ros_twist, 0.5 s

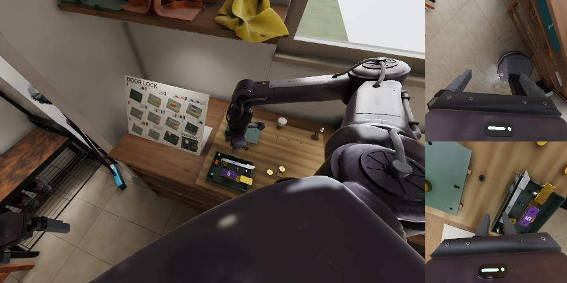R 393 -306 101, 0 0 -100, -93 36 0, 28. L 332 310 264, 0 0 -100, 0 -100 0, 110. Base. Head -30 56. Camera 116 -37 698, 49 -28 -83, -50 -86 0

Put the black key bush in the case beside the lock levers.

right_twist: {linear: {x: -0.003, y: -0.161, z: -0.060}, angular: {x: 0.00, y: 0.00, z: 1.16}}
right_gripper: {position: 0.028}
left_twist: {linear: {x: 0.000, y: 0.000, z: 0.000}, angular: {x: 0.00, y: 0.00, z: 0.00}}
left_gripper: {position: 0.110}
cmd_vel: {linear: {x: 0.000, y: 0.000}, angular: {z: 0.000}}
head: {pan: 0.00, tilt: 0.00}
